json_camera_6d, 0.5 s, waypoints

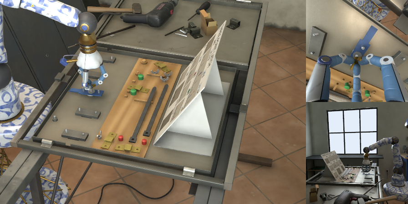R -224 -59 1860, 0 82 57, 26 -55 79, 10, tips 0 -16 133, 10 6 133, -9 5 132. Base. Camera 2024, 1 -80 -61
{"arm": {"position": [-0.224, -0.059, 1.860], "rotation": [-0.966, -0.146, 0.213, 0.259, -0.551, 0.793], "gripper": 0.010, "thumb": [0.000, -0.016, 0.133], "index": [0.010, 0.006, 0.133], "middle": [-0.009, 0.005, 0.132]}, "base": [0.000, 0.000, 0.000]}

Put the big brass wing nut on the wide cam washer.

{"arm": {"position": [-0.226, -0.055, 1.863], "rotation": [-0.974, -0.111, 0.199, 0.228, -0.520, 0.823], "gripper": 0.000, "thumb": [0.000, -0.008, 0.127], "index": [0.004, -0.001, 0.127], "middle": [-0.005, 0.002, 0.129]}, "base": [0.000, 0.000, 0.000]}
